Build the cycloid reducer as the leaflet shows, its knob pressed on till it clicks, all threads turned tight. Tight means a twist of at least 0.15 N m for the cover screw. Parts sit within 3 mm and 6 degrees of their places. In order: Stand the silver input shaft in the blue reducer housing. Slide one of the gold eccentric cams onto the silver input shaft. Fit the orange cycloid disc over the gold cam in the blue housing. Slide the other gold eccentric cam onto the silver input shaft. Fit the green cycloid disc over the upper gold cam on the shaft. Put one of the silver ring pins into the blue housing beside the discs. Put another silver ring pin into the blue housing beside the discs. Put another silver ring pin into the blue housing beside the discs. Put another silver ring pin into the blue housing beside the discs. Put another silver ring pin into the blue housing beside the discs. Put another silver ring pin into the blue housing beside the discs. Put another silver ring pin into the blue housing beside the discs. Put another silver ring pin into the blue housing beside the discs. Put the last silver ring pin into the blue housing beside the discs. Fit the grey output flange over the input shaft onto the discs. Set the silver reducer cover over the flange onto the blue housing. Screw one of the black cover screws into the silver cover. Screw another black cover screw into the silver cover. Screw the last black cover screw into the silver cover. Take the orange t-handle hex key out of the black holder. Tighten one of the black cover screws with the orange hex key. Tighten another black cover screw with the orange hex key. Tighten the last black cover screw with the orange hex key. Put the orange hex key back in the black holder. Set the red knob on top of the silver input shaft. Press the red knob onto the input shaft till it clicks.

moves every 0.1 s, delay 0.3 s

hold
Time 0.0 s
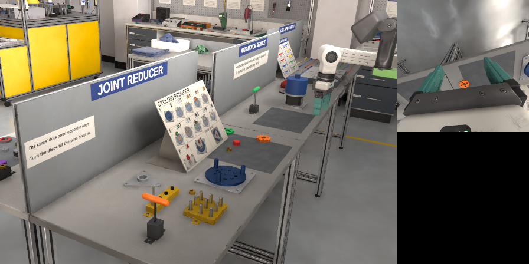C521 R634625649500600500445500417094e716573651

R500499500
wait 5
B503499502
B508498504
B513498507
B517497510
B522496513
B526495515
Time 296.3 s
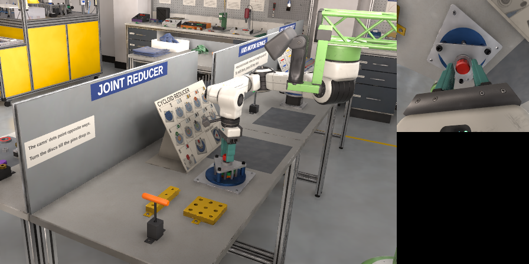C521 R536657591500600500469500595041e573598664

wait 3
R500498500
R500496500
hold
hold
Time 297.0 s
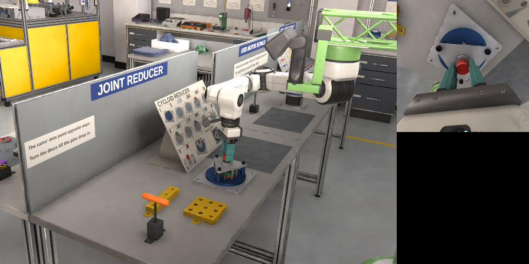C521 R536657591500600500469500595030e573598664

hold
R500499500
R500500500500500500511
hold
R501500500
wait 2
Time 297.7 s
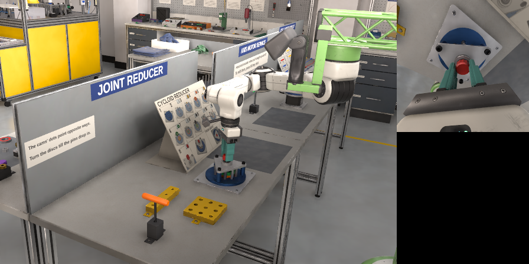C521 R536657591500600500469500595030e573598664

hold
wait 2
R500492500
R500483500500500500528
R502471500
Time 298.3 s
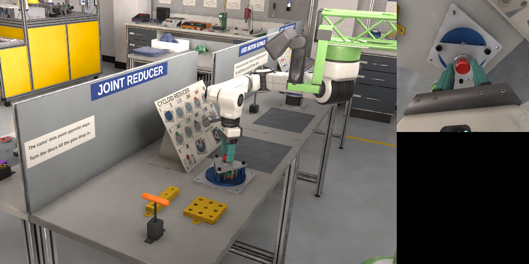C521 R536657591500600500469500595041e573598664

R505462500
R511456499e501478504
R516455499
R516460500
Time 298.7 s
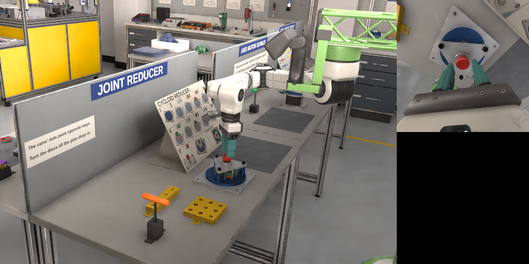C521 R536650591500600500469500595041e573594664

R514467500
R510477500
R507485499e503483502
Re502488501
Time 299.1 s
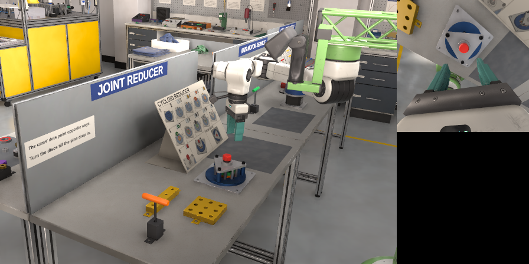C521 R541632590500600500469500595068e574584666

hold
R500500500
hold
hold
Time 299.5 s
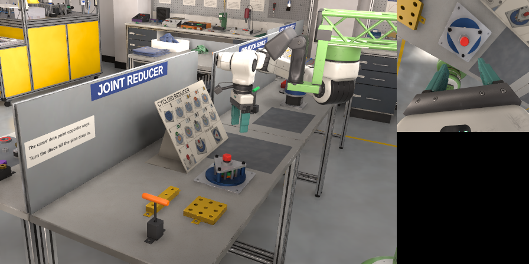C521 R545625590500600500469500595069e575577666

hold
hold
hold
hold
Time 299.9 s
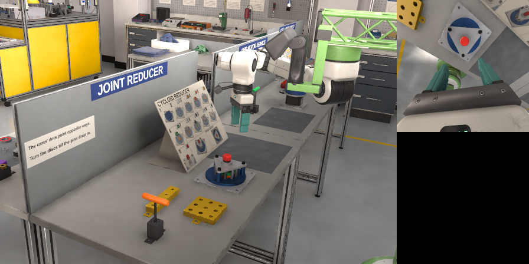C521 R545625590500600500469500595069e575577666

hold
hold
hold
hold
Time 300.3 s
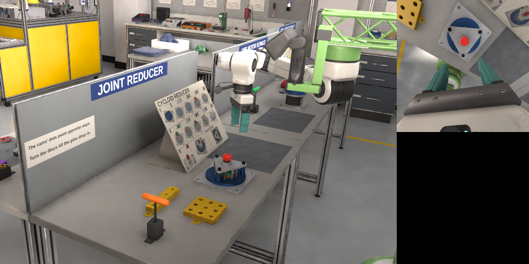C521 R545625590500600500469500595069e575577666

done
